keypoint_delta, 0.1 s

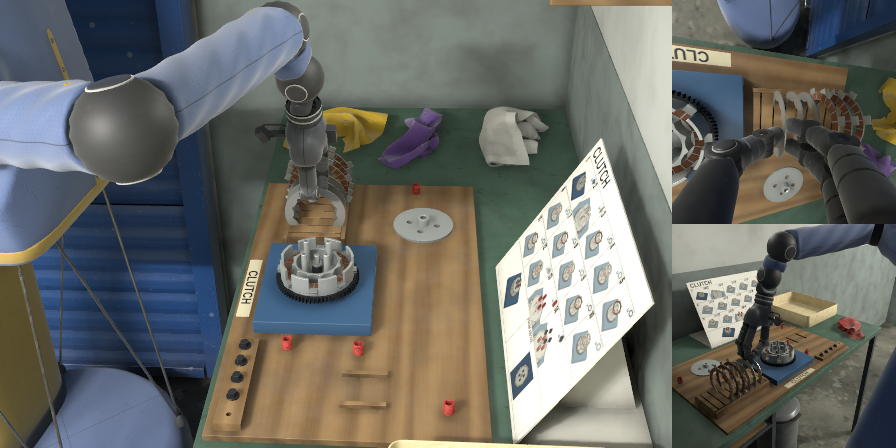R -66 881 1439, 3 95 31, 7 -31 95, 0, tips 0 -12 178, 15 10 179, -15 10 179. Base. Camera 1805, -2 56 83, 100 3 0

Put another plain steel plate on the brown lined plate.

R501485511497503479497507480t500515492i500487494m500490495 B500500500
